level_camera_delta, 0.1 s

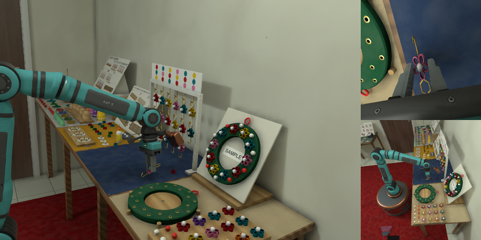R -94 547 1172, 9 99 -13, -59 16 79, 26. Base. Camera 601, 2 26 96, 100 -6 0

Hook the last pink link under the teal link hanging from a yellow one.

R512488512508501478496 B500500500
